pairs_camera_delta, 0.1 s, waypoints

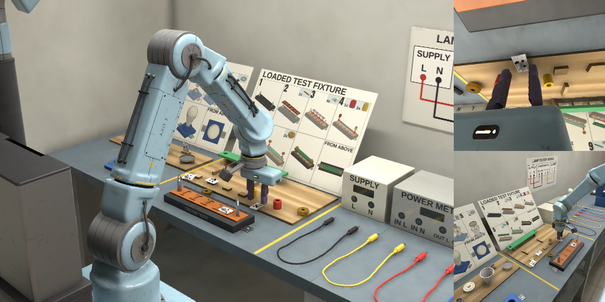R 68 117 1601, 1 93 37, -78 -23 58, 31. Camera 736, -1 -93 -37

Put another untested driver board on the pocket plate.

position x=+0 y=+12 z=+4 rotation rx=-0.1 ry=-0.3 rz=-0.3
